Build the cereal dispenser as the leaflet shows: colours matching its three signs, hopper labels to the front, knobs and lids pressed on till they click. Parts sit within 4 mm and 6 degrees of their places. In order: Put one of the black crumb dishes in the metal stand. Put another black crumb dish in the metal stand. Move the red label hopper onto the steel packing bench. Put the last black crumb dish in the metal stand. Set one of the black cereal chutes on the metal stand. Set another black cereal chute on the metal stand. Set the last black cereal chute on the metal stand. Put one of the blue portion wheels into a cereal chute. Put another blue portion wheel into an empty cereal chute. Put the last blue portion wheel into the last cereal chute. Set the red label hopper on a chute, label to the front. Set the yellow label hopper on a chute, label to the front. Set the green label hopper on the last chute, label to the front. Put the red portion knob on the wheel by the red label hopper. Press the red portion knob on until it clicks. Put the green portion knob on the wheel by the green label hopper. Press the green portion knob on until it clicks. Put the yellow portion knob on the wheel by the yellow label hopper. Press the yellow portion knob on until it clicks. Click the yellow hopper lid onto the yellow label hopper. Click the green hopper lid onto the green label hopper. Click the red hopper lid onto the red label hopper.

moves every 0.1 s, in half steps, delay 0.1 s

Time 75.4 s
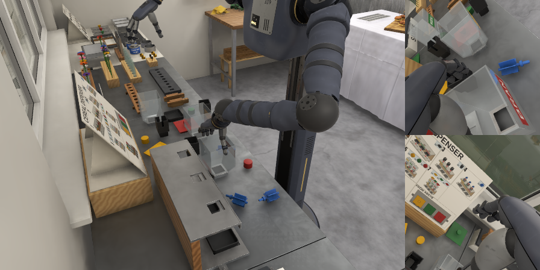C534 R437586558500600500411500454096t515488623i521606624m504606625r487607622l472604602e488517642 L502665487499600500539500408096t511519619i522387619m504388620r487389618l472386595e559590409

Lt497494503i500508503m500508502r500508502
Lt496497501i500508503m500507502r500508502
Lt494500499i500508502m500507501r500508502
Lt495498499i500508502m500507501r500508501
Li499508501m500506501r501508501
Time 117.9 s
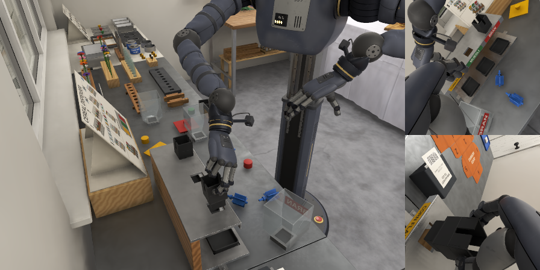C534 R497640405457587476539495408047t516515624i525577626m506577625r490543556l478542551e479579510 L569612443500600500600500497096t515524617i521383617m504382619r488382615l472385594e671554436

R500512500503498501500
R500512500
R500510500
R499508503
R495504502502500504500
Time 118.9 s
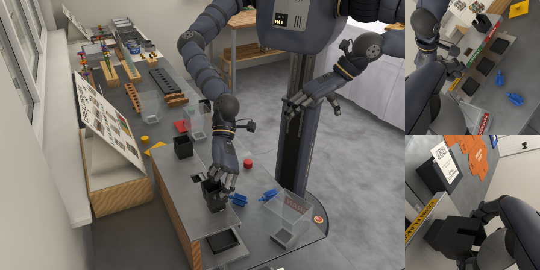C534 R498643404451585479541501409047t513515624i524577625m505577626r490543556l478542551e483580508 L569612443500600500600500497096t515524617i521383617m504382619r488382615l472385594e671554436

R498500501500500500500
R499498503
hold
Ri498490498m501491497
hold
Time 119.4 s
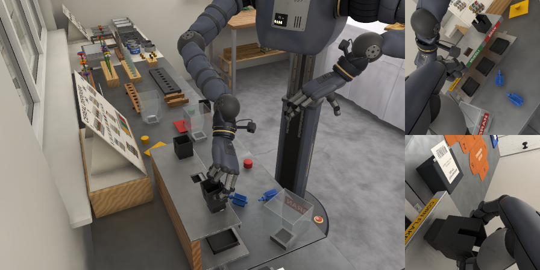C534 R498643404451585479541501409047t514515624i524577625m506577625r490543556l478542551e483580508 L569612443500600500600500497096t515524617i521383617m504382619r488382615l472385594e671554436

hold
R499500503
R503500501499500507500
R505500502497502512500
R509500500496502515500
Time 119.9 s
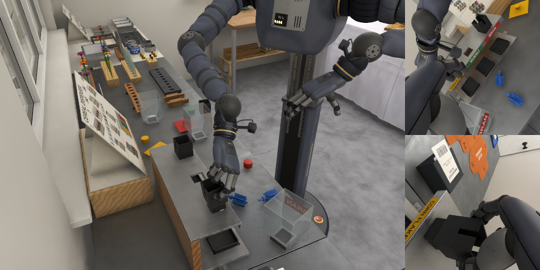C534 R498643405447582478540502408047t515515624i524577625m506577625r490543556l478542551e483580508 L569612443500600500600500497096t515524617i521383617m504382619r488382615l472385594e671554436

R507498501496502515500
R504498500498502510500
hold
hold
hold
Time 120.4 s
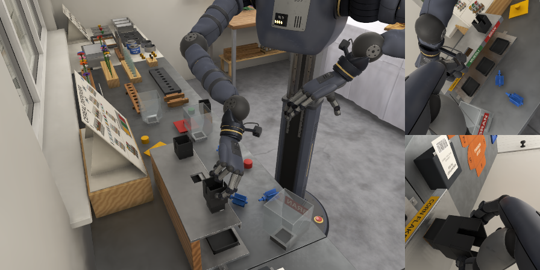C534 R499643405441578478539503408047t515515624i524577625m506577625r490543556l478542551e485581507 L569612443500600500600500497096t515524617i521383617m504382619r488382615l472385594e671554436

hold
R502502499499500503500
R502504499
R502506499
R500508500
R500508500
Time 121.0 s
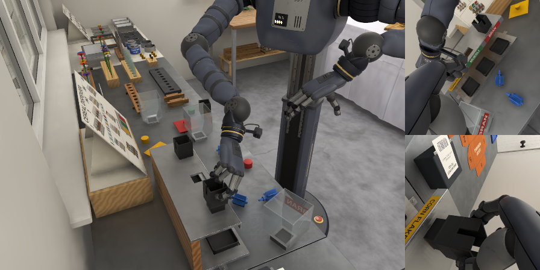C534 R499644404440577478539503408047t515515624i524577625m507577625r490543556l478542551e486582507 L569612443500600500600500497096t515524617i521383617m504382619r488382615l472385594e671554436

R498508501
R498506501
R500506500
R500506500
R500508500
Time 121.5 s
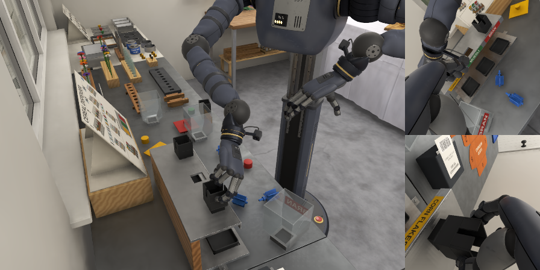C534 R499646405440577478539503408047t515515624i524577625m507577625r490543556l478542551e487583507 L569612443500600500600500497096t515524617i521383617m504382619r488382615l472385594e671554436

R500508500
R501508502
R501508502
R500508500
R500506500
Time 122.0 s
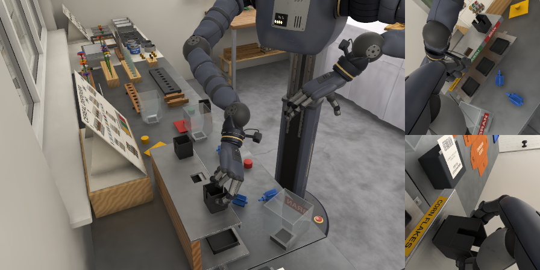C534 R499648405440577478539503408047t515515624i524577625m507577625r490543556l478542551e488584507 L569612443500600500600500497096t515524617i521383617m504382619r488382615l472385594e671554436

R500506500
R500506500
R500508500
R500508500
R501508502
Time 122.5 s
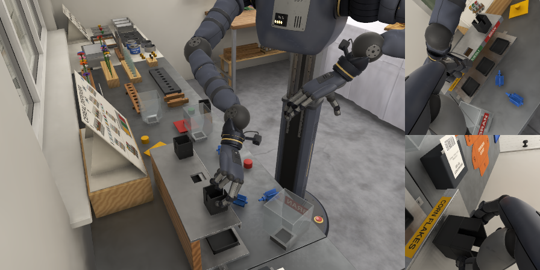C534 R499650404440577477539503408047t514515624i524577625m507577625r490543556l478542551e489585507 L569612443500600500600500497096t515524617i521383617m504382619r488382615l472385594e671554436

R501508502
hold
Rt504519497i499491499m500492498
R499504503
hold
R501504502
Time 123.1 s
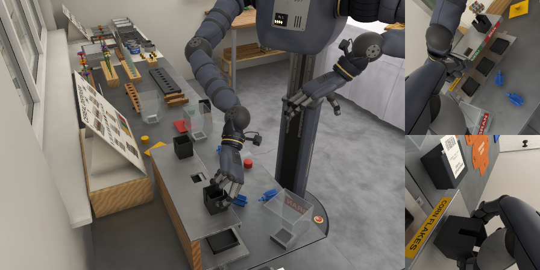C534 R499650405440577477539503408047t514515624i523577625m506577625r490543556l478542551e488585507 L569612443500600500600500497096t515524617i521383617m504382619r488382615l472385594e671554436

R500500500
R500502500
R501502497
R499500498
R498500501t505519497
R497502499
R497500499
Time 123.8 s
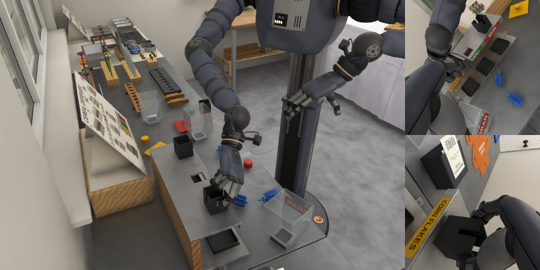C534 R499650404440577478539503408047t515515624i523577625m507577625r490543556l478542551e489585507 L569612443500600500600500497096t515524617i521383617m504382619r488382615l472385594e671554436

R497500503
R496504502
hold
R500506500
hold
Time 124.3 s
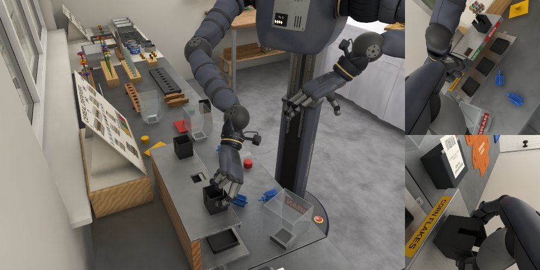C534 R499650404440577477539503408047t515515624i523577625m507577625r490543556l478542551e488585507 L569612443500600500600500497096t515524617i521383617m504382619r488382615l472385594e671554436

R498504501
R500502504
hold
R501502502
R504500500
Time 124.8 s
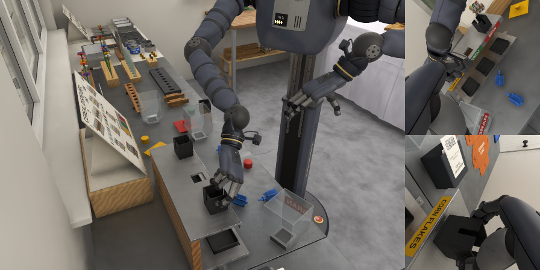C534 R499650405440577477539503408047t515515624i523578625m506577625r490543556l478542551e488585507 L569612443500600500600500497096t515524617i521383617m504382619r488382615l472385594e671554436

R503502503
R505502502
R504500500
R504502498
R504506498
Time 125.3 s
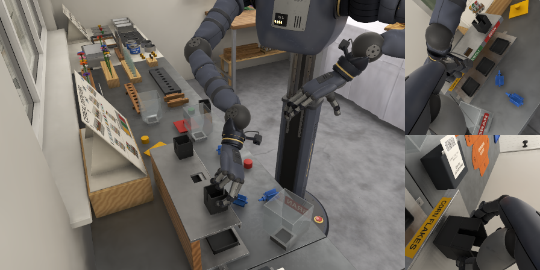C534 R499650405440577478539503408047t515515624i523577625m506577625r490543556l478542551e488585507 L569612443500600500600500497096t515524617i521383617m504382619r488382615l472385594e671554436

R504506500
hold
hold
R505502498
R504502498
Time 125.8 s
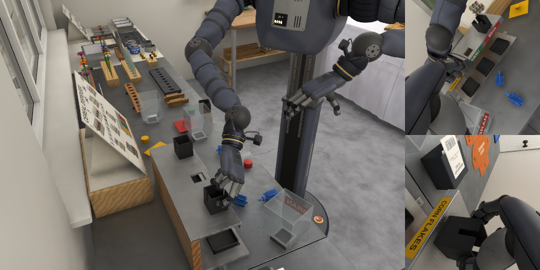C534 R499650405440577478539503408047t514515624i523577625m506577625r490543556l478542551e489585507 L569612443500600500600500497096t515524617i521383617m504382619r488382615l472385594e671554436

R502504499
hold
R500506500
hold
R503506501
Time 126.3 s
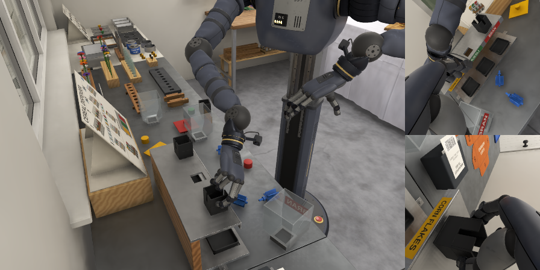C534 R499650404440577477539503408047t514515624i523577625m506577625r490543556l478542551e489585507 L569612443500600500600500497096t515524617i521383617m504382619r488382615l472385594e671554436

R504504498
R501502497
R499504498
R499506498
hold
R500508500
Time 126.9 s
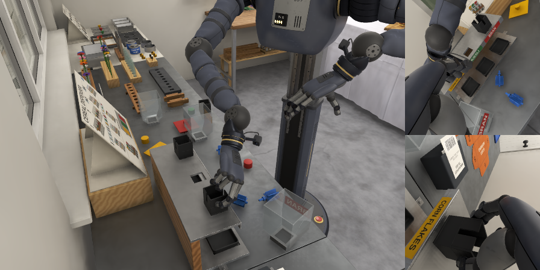C534 R499650404440577477539503408047t514515624i523577625m506577625r490543556l478542551e489585507 L569612443500600500600500497096t515524617i521383617m504382619r488382615l472385594e671554436

R499508498
R498506496
R497504499
hold
R497506499
R498508501
hold
R497506499
R495504498
R496504500
R496506500i500492499m499493499
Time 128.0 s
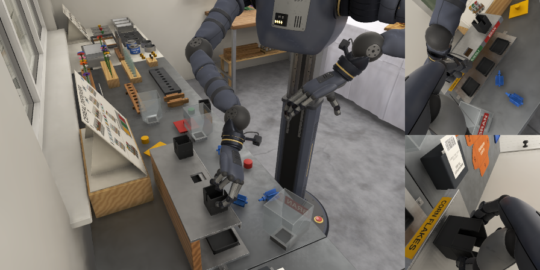C534 R499650404440577477539503408047t515515624i523577625m507577625r490543556l478542551e489585507 L569612443500600500600500497096t515524617i521383617m504382619r488382615l472385594e671554436

R496508500
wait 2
R494508501
R492506501
R491504500
R490502502
R492502506
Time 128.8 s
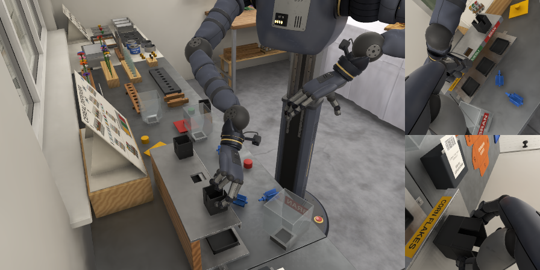C534 R498650404440577477539503408047t515515624i524577625m506577625r490543556l478542551e488585507 L569612443500600500600500497096t515524617i521383617m504382619r488382615l472385594e671554436

R493504503
R495502502
R495502504
R495504504
R498502505
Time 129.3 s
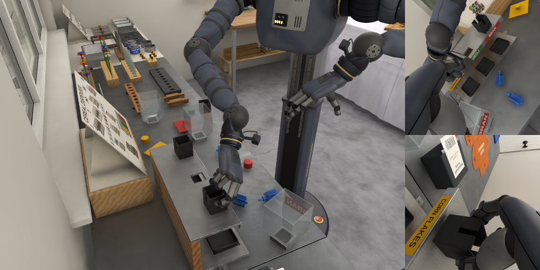C534 R498650405440577477539503408047t516516624i524578625m506577625r490543556l478542551e487585508 L569612443500600500600500497096t515524617i521383617m504382619r488382615l472385594e671554436

R500502504
R500504504t502517497i499489499m500491498
R500506504
R502506505
R500508504
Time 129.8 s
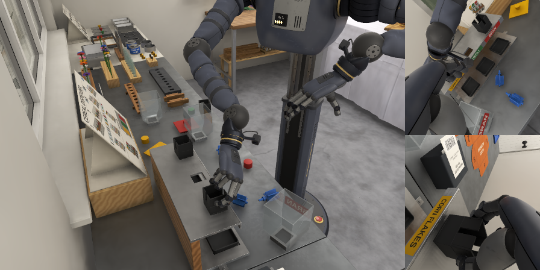C534 R499650405440577477539503408047t515516624i524578626m506578625r490543556l478542551e488586508 L569612443500600500600500497096t515524617i521383617m504382619r488382615l472385594e671554436

R498508501
hold
R497508503
R496510502
R497510503
R500508504
R499506503
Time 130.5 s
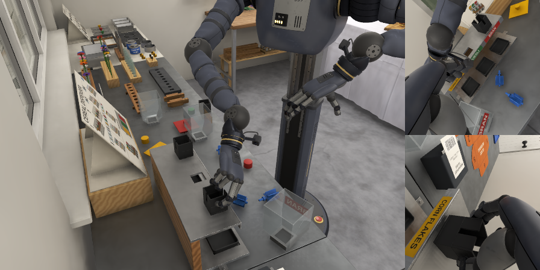C534 R499650405440577477539503408047t514516624i524578626m506578625r490543556l478542551e488586508 L569612443500600500600500497096t515524617i521383617m504382619r488382615l472385594e671554436

hold
R499508503
hold
R499510503
R499508503t505518497
R503506503
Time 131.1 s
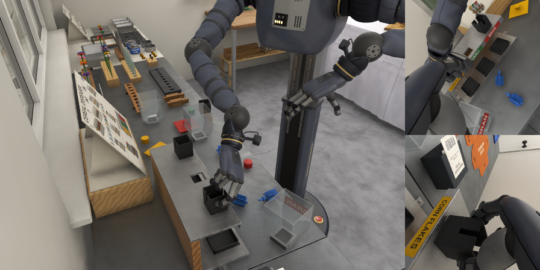C534 R499650405440577477539503408047t514516624i524578626m506578625r490543556l478542551e488586508 L569612443500600500600500497096t515524617i521383617m504382619r488382615l472385594e671554436

R501506502
hold
R501508502
hold
hold
R503506501
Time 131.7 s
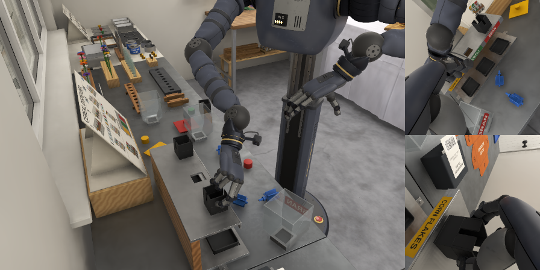C534 R499650405440577477539503408047t514516624i524578626m506577625r490543556l478542551e488586508 L569612443500600500600500497096t515524617i521383617m504382619r488382615l472385594e671554436

R506504499
R508506499
R508504499
R508502499
R504504500
R503506501
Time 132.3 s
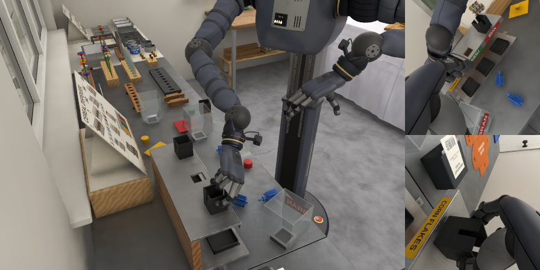C534 R499650405440577477539503408047t514515624i524577626m506576625r490543556l478542551e489586507 L569612443500600500600500497096t515524617i521383617m504382619r488382615l472385594e671554436

R503508501
R503508501
R503508501
R504506500
R505504498
R507504497
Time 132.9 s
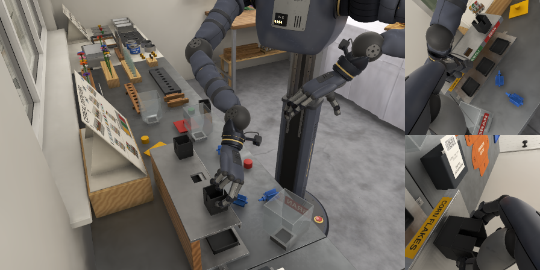C534 R499650404440577477539503408047t514515624i524577626m506576625r490543556l478542551e489586507 L569612443500600500600500497096t515524617i521383617m504382619r488382615l472385594e671554436

R507502495
R504502498t506519497i499492498m500493498
hold
R502506499
hold
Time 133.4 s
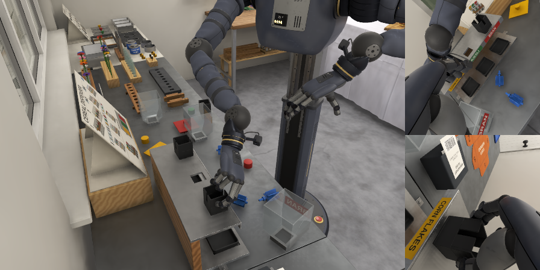C534 R499650404440577478539503408047t515514624i523576625m506576625r490543556l478542551e489586507 L569612443500600500600500497096t515524617i521383617m504382619r488382615l472385594e671554436

R503506501
hold
R501504497
R502504495
R502502495
R498500496
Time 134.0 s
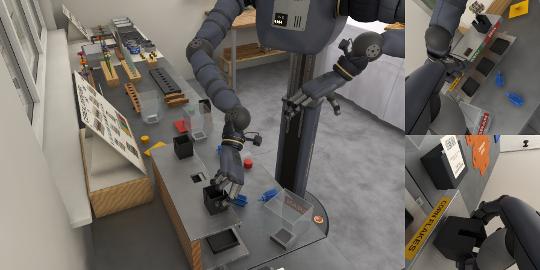C534 R499650404440577478539503408047t515514624i523576625m506576625r490543556l478542551e490586507 L569612444500600500600500497096t515524617i521383617m504382619r488382615l472385594e671554436

R499502498
R499504498
R500506500
hold
R499508498
R497506497
R495504498
R497504499
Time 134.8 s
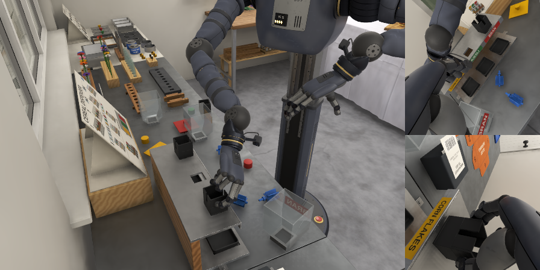C534 R499650404440577477539503408047t515514624i523576625m506576625r490543556l478542551e489586507 L569612444500600500600500497096t515524617i521383617m504382619r488382615l472385594e671554436

R498506501
hold
R498508501
Rt504520497i499493500m500494499
R496506500
R494504501
R496506500
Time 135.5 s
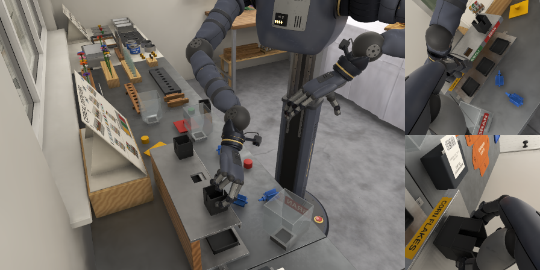C534 R499650404440577477539503408047t515514624i523577625m506576625r490543556l478542551e489586507 L569612443500600500600500497096t515524617i521383617m504382619r488382615l472385594e671554436

R496508500
hold
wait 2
R494506501
R490506502
R490504502t503519497i500491499
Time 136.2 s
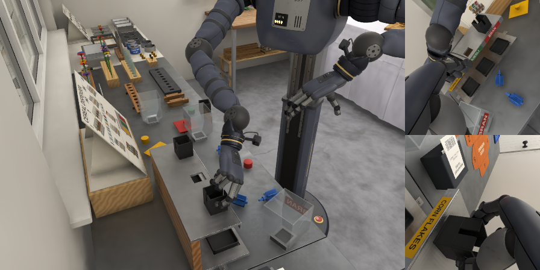C534 R498650404440577477539503408047t516515624i523577626m506577625r490543556l478542551e489586508 L569612443500600500600500497096t515524617i521383617m504382619r488382615l472385594e671554436

R490502502
R491504504
R489504505
R492502506
hold
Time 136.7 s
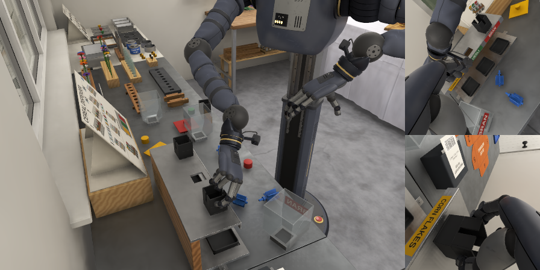C534 R498650405441577477539503408047t516516624i524578626m506578625r490543556l478542551e488586508 L569612443500600500600500497096t515524617i521383617m504382619r488382615l472385594e671554436

R492506501t501517497i499489498m500491498
R494508501
R495508502
R495508502
hold
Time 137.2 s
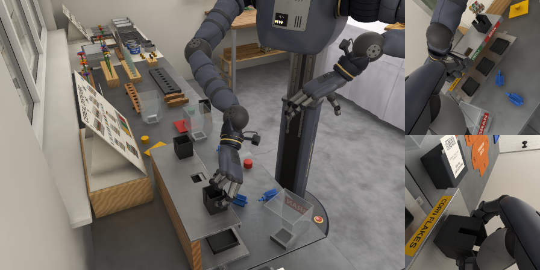C534 R498650405440577477539503408047t515516624i524578625m506578625r490543556l478542551e488586508 L569612443500600500600500497096t515524617i521383617m504382619r488382615l472385594e671554436

R493506505
R494504507
R494504507
R497502508
R496504506
R496506502
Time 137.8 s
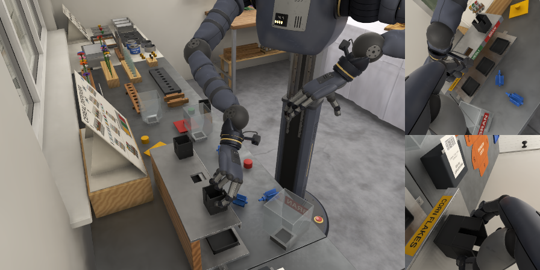C534 R498650405440577477539502408047t515516624i524578625m506578625r490543556l478542551e487586508 L569612443500600500600500497096t515524617i521383617m504382619r488382615l472385594e671554436

hold
R495506504
R496508502
R497508503
R498504505
hold
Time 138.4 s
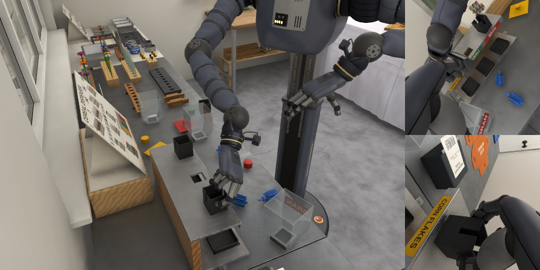C534 R498650405440577477539503408047t515516624i524578625m506578625r490543556l478542551e488587508 L569612443500600500600500497096t515524617i521383617m504382619r488382615l472385594e671554436

R497506503
R498508501
hold
hold
hold
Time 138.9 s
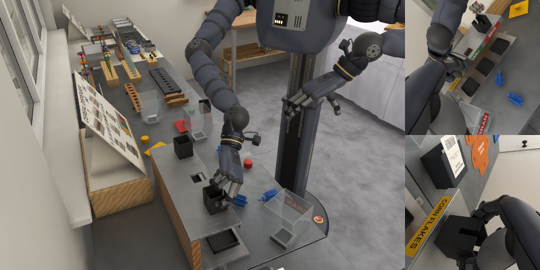C534 R498650405440577477539503408047t515516624i524578625m506578625r490543556l478542551e489587508 L569612443500600500600500497096t515524617i521383617m504382619r488382615l472385594e671554436

Rt502513498i499493499m500493499 L493496499499514498500
R497506503t501505500i500498500m500498500 L487492501500532496500
Rt500499500i500501500m500501500 L481488502499546494500
Rt500498500i500502500m500502500 L479486502499552492500
Rt500497500i500503500m500503500 L479484502499556492500
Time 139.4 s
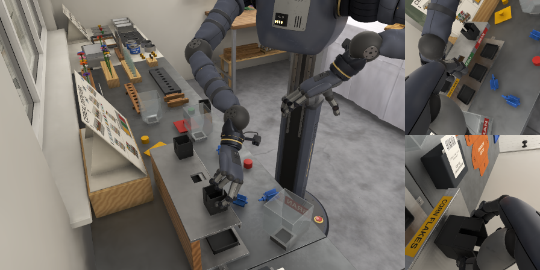C534 R499651405440577477539503408050t514515624i523579625m506579625r490543556l478542551e488587508 L566610444504600499596496472096t515524617i521383617m504382619r488382615l472385594e664556431

R498500501t500496500i500504500m500504500 L480486504500558491500
Rt501489500i500511500m500511500r500498504l500499504 L482486504500558491500
Ri500509500m500509500r500499503l500499503 L482486504500558491500
Rr500498507l501498506 L482486504500556491500e428502470
R500494500t500498500i500501500r500499504l500500503 L482486504502556488500e424500472
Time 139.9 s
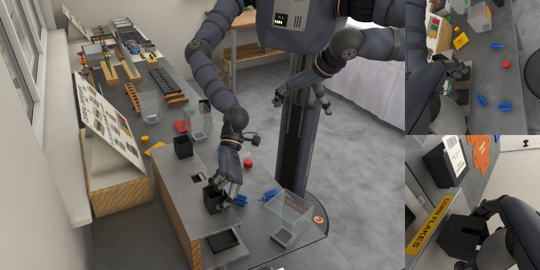C534 R498651405440577478539503408071t515504624i523590625m506590625r490541559l478541554e488587508 L561606444510599495567490427096t515524617i521383617m504382619r488382615l472385594e647558422

R500470500l500500503 L482486504502556488500e422498475
R499444503502500499500r500500502l500500502 L480486504504558489500
R498434516506492499500r500500502 L480486504504558489500
R496438537513484499500r500500502 L480486504503556488500
R493448569521472498500r500500502l501500501 L483486505503552488500
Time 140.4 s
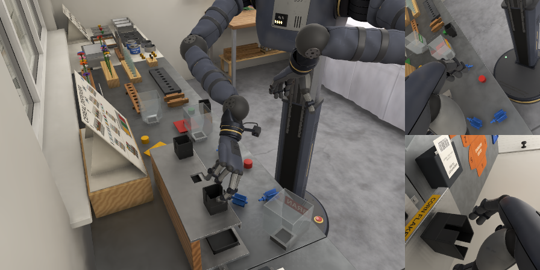C534 R498640407441578477542506410072t515503624i523591625m506590625r490540564l478540558e480580510 L557602445516598491519488403096t515524617i521383617m504382619r488382615l472385594e625558417

R489460601528462499500r500500502e414440557 L483488505503548488500
R487480621532456499500 L485490505502542490500
R489496629534456498500l500499501 L486490504501532493500
R491508630534454498500 L495494502501516497500
R491512628534454498500
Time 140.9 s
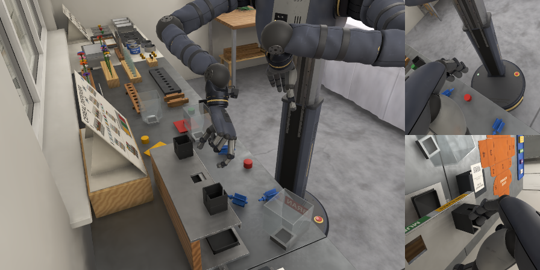C534 R496633436450584478571526435072t515503624i523591625m506590625r490540566l479539559e460567528 L553599446521597486481490402096t515524617i521383617m504382619r488382615l472385594e611558417

R491516628531454497500 L504500498500500500500
R489518629531454497500 L502500499
R488520632531452497500
R487518630529452496500
R487518630527452497500e480486565
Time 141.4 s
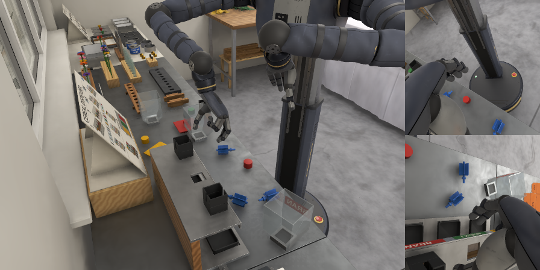C534 R494638470460590482591537480072t515503624i523591625m506590625r490540566l478539560e451562547 L553599446521597486480491402096t515524617i521383617m504382619r488382615l472385594e611558417

R489518629526452495500e484486564
R491520628526450495500e488492562
R489520629524450496500e490492563
R487520630522450495500
R487518630521450493500
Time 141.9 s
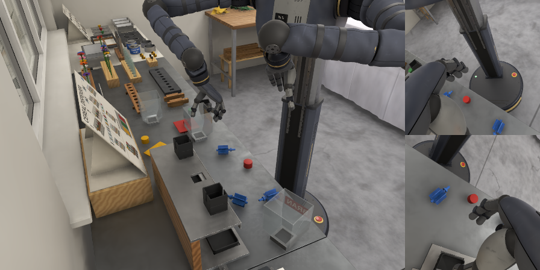C534 R491642504470594486590533529072t515503624i523591625m506590625r490540566l478539560e448559565 L553599446521597486480491402096t515524617i521383617m504382619r488382615l472385594e611558417

R489520629521448493500
R489520629521448493500
R489520629519448494500
R489520629516448493500
R487520630516448493500
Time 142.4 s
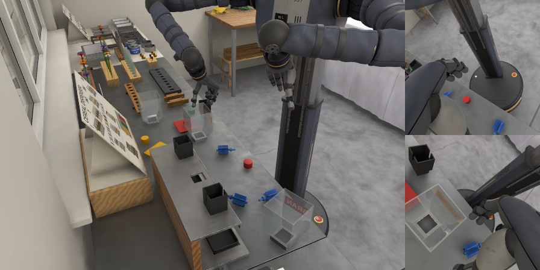C534 R488647539482598491567519572072t515503624i523591625m506590625r490540566l478539560e449559584 L553599446521597486480491402096t515524617i521383617m504382619r488382615l472385594e611558417

R490520631516446491500
R491522630515446489500
R492526628515444489500e532506582
R498532625513442490500
R504538620511442491500
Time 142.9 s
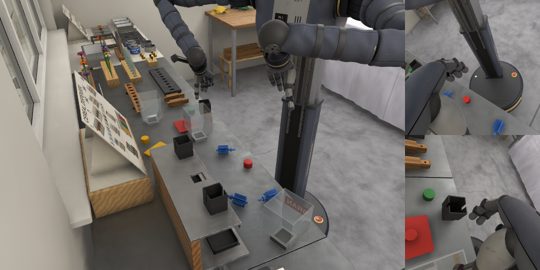C534 R487653573495600497524504597072t515503624i523591625m506590625r490540566l478539560e456559605 L553599446521597486480491402096t515524617i521383617m504382619r488382615l472385594e611558417

R514546603508444492500e518508531
R519554583505448496500e510522513
R513558551503466497500e502536488
R506558519502484499500
R502536504
